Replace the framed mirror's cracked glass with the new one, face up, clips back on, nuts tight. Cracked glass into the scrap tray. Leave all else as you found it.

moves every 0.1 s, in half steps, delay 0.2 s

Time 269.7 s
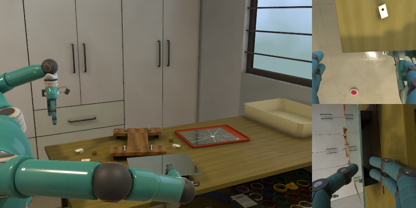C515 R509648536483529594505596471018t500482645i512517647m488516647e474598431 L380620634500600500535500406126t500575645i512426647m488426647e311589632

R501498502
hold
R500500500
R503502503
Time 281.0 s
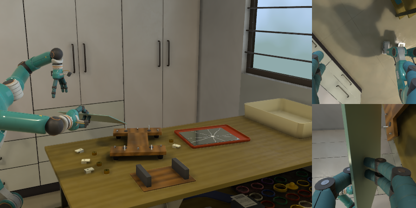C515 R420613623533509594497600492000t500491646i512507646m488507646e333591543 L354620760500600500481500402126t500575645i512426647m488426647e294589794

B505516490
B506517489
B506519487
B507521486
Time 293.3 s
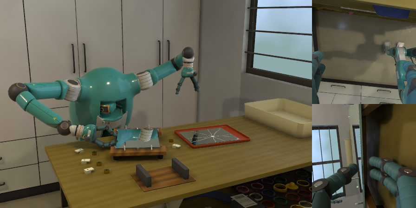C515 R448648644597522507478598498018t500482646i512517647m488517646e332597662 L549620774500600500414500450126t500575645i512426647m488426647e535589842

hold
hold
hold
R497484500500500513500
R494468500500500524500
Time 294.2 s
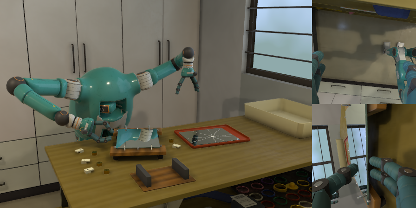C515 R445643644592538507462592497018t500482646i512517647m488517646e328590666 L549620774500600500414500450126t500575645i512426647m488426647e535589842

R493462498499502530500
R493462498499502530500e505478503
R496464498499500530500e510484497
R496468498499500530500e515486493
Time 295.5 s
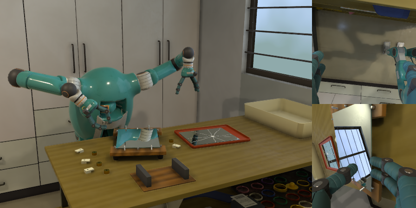C515 R441630643571571505430571495024t500479647i512520648m488520647e331580668 L549620774500600500414500450126t500575645i512426647m488426647e535589842

Rt500463495i500534496m500535496
Ri500521495m500521495
hold
hold
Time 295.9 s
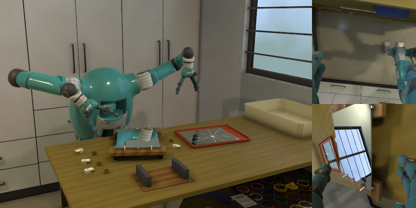C515 R441630643571571505430571495120t500430648i512567649m488568649e331580668 L549620774500600500414500450126t500575645i512426647m488426647e535589842

R523498502499500508500t500501499i500498499m500499499
R549498502499500517500t500510500i500489500m500489500
R578498504498500525500t500512500i500488500m500489500
R592500505498500531500t500511500i500488500m500489500
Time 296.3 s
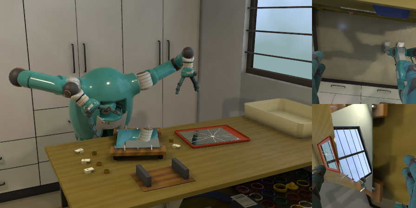C515 R444630644568573505427568494126t500427646i512571647m488572647e333579667 L549620774500600500414500450126t500575645i512426647m488426647e535589842

R602500508497500534500t500508499i500489499m500490499
R602500508497500534500t500506500i500489500m500490500
R600500506497500534500t500505500i500488500m500489500
R600500506496500535500t500506500i500487497m500489500
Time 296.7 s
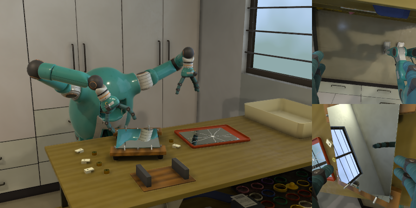C515 R463631645549587504413549493099t500441646i512556646m488557647e358568658 L549620774500600500414500450126t500575645i512426647m488426647e535589842

R602500508496502535500t500507500i500488493m500489497
R602502508497502534500t500508499i500487486m500489492
R593502507496500530500t500509499i500488487m500488486
R582500506497500527500t500509496i500489491m500488487
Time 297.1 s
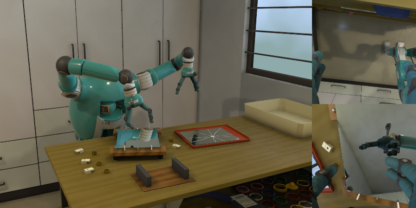C515 R484631646524597502403524493077t500448646i512540642m488544645e393564659 L549620774500600500414500450126t500575645i512426647m488426647e535589842

R572498504497500524500t500509492i500490496m500489491
R562500505497500521500t500510489i500497499m500490496
R544500505496500514500t500512488i500496500m500498499
R520500501t500510491m500496500
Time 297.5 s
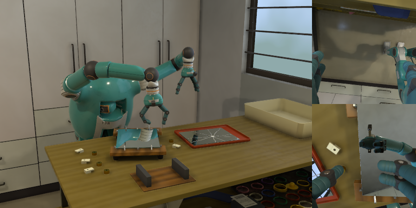C515 R500632648504600501400505492051t500459640i512526631m488529631e423571668 L549620774500600500414500450126t500575645i512426647m488426647e535589842

Rt500508495
Rt500506499
R502500499500500500500t500495503i500498499m500498499
Rt500503500i500499500
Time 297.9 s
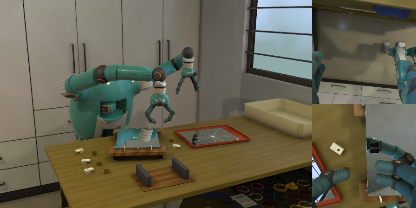C515 R504632648500600500400500492035t500472629i512524631m488524631e435577675 L549620774500600500414500450126t500575645i512426647m488426647e535589842

R500500500
Ri500501500 B503499504
B511496517
Rm500500501 B522492534
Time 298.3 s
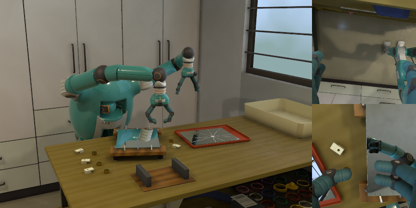C515 R505632648500600500400500492032t500474630i512523631m488523630e435577675 L549620774500600500414500450126t500575645i512426647m488426647e535589842

B529490544
B527491540
B518494526
hold
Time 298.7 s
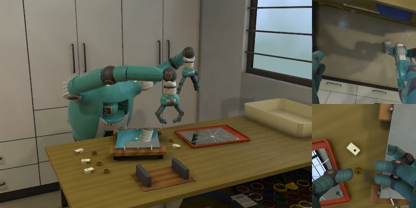C515 R519632647500600500402500482031t500476629i512524630m488523631e445577669 L551620777500600500419500441126t500575645i512426647m488426647e531589843

hold
hold
hold
hold
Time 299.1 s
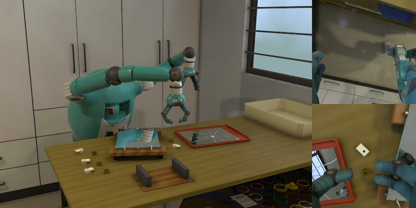C515 R523631648500600500402500479031t500476629i512524630m488523631e451577665 L551620778500600500421500439126t500575645i512426647m488426647e529589843

hold
hold
R498510501500486500500
R498520501500470500500
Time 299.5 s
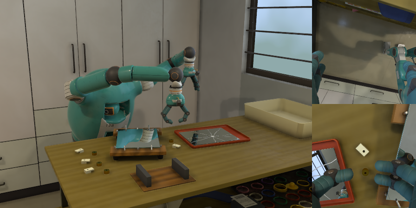C515 R523632648500600500402500479031t500476629i512524630m488523631e451577665 L551620778500600500421500439126t500575645i512426647m488426647e529589844

R498526501500464500500
R500524503500464500500
R500524503498464501500
R500528503498466501500
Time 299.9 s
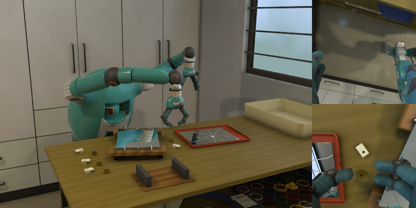C515 R523636648500600500408500460031t500476629i512524630m488523631e450578663 L551620778500600500421500439126t500575645i512426647m488426647e529589844

R498546501500474500500
R498562501500482500500
R500564500500488500500
R500554500500492500500
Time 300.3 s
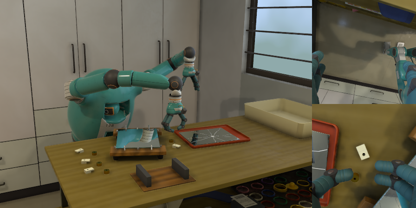C515 R523644648500600500420500441031t500476629i512524630m488523631e449581661 L551620778500600500421500439126t500575645i512426647m488426647e529589844

R500532500
hold
R500500500500500500500
hold
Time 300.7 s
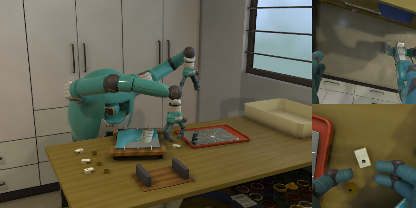C515 R523653648500600500423500437031t500476629i512524630m488523631e449585659 L551620778500600500421500439126t500575645i512426647m488426647e529589844

hold
R500516500500506500500
R501530502500510500500
R501536502500510500500
R503532500500508500500
R500526500
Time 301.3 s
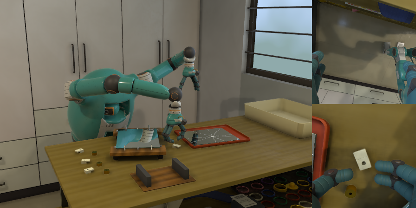C515 R523656649500600500420500440031t500476629i512524630m488523631e449587659 L551620778500600500421500439126t500575645i512426647m488426647e529589844

R500520500
R500512500
hold
hold
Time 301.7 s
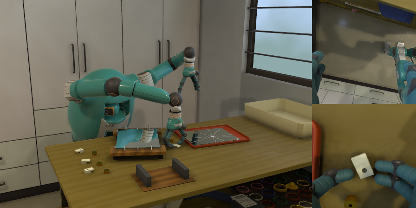C515 R523662649500600500418500443031t500476629i512524630m488523631e450590659 L551620778500600500421500439126t500575645i512426647m488426647e529589844

Rt500505500i500495500m500495500
hold
Ri500495500m500495500
Rt500503500i500495500m500495500
Ri500495500m500496500
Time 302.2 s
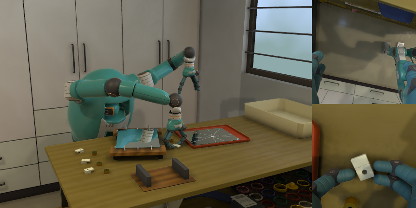C515 R523663649500600500418500442025t500479629i512521630m488520631e450590659 L551620778500600500421500439126t500575645i512426647m488426647e529589844

Rt500502500
Rt500498500i500499500m500499500
Rt500504497i500496498m500496498
Rt500510494i500492495m500492495
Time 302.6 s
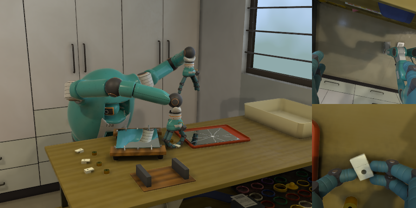C515 R523662649500600500418500442018t500481630i512516631m488515631e450590659 L551620778500600500421500439126t500575645i512426647m488426647e529589844

Rt500512493i500491495m500490495
Rt500509495m500494497
Rt500509496i500489495m500498500
Rt500507497i500490496m500502502
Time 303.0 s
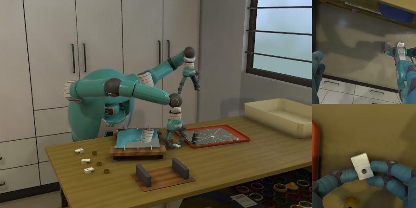C515 R523662649500600500418500442013t500483628i512517630m488510628e450590659 L551620778500600500421500439126t500575645i512426647m488426647e529589844

Rt500505498i500491497m500503503
Rt500504499i500492497m500503503
Rt500502499i500493497m500503502
Rt500501499i500494497m500503501
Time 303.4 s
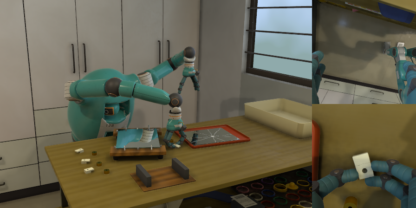C515 R523662649500600500418500442012t500484628i512517631m488509628e450590659 L551620778500600500421500439126t500575645i512426647m488426647e529589844

R497502500i500495498m500503501
Rt500501500
Rt500500501m500500499
Rt500501500i500495498m500499499
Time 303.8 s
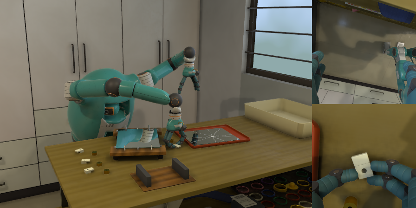C515 R523663649500600500418500442014t500483629i512517631m488512630e450590658 L551620778500600500421500439126t500575645i512426647m488426647e529589844

hold
R501498502t500503499i500494498m500498500
R500480500
R500456500500502500500
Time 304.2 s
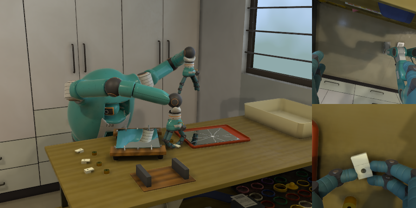C515 R523663649500600500418500442014t500482629i512516631m488512630e450590658 L551620778500600500421500439126t500575645i512426647m488426647e529589844

R502432499500508500500
R500418503500516500500i500495498e497456515
R492422512500522500500t500502499i500496498m500501500
R481434524500524500500
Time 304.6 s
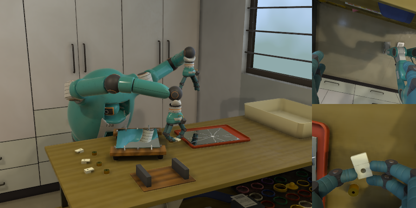C515 R523652649500600500416500446014t500482629i512516631m488511630e449586659 L551620778500600500421500439126t500575645i512426647m488426647e529589844

R465462546502528499500i500497498
R453488565502534499500t500501499
R446500573503536500500t500501500
R448500574503534500500e461444504
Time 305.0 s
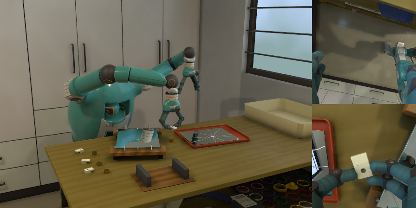C515 R517641656501600500407500463014t500482629i512516631m488511630e444574659 L551620778500600500421500439126t500575645i512426647m488426647e529589844

R448502574500534500500t500502499i500496498e467448510
R446502575500536500500t500503499e469454510
R446502575503536500500e470472499
R446502573503534500500e473490487
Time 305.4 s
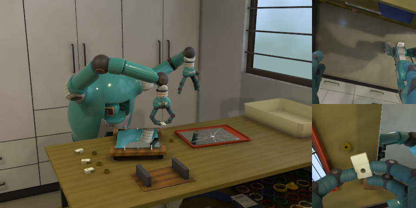C515 R505641672500600499401500488015t500482630i512516631m488511630e435562659 L551620778500600500421500439126t500575645i512426647m488426647e529589844

R451504566503532500500e480504480
R459508556501530502500e489510481
R473516539501520502500e498518483
R486522520e504518489
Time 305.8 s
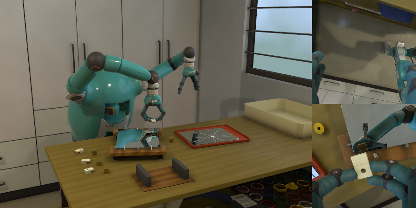C515 R494641686501600500401501513014t500482630i512516631m488511630e430559658 L551620778500600500421500439126t500575645i512426647m488426647e529589844

R495514507
hold
hold
R500500500
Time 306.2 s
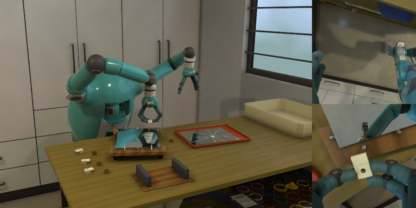C515 R491644690500600500402500519014t500482630i512516631m488511630e430562655 L551620778500600500421500439126t500575645i512426647m488426647e529589844

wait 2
R497500490
R493500477500498500500
R491500471500496500500
R491500474500496500500
R494502481
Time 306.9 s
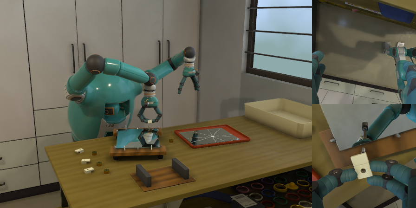C515 R491644688500600500402500518014t500482630i512516631m488511630e428562654 L551620778500600500421500439126t500575645i512426647m488426647e529589844

R498506489
R499508496
R499508498
R500506500
